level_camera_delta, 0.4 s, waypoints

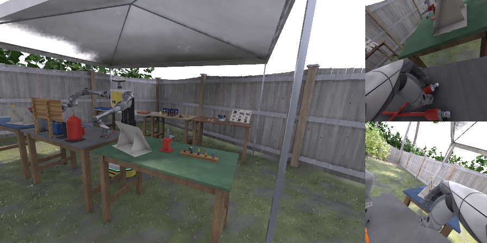R -1801 355 2249, -44 88 -19, -90 -43 11, 28, tips 15 29 134, 25 73 135, 7 73 135, -11 44 71. L -928 570 1821, -1 100 -8, -100 -2 -7, 28, tips 15 -28 134, 25 -73 136, 7 -73 135, -11 -44 71. Base. Camera 586, 1 19 98, 100 -4 0

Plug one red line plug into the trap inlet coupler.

R500500500500500500501t500500500m500500500r500500500 L500501500500500501485t502491500i500509500m500506500r500499500 B500500500
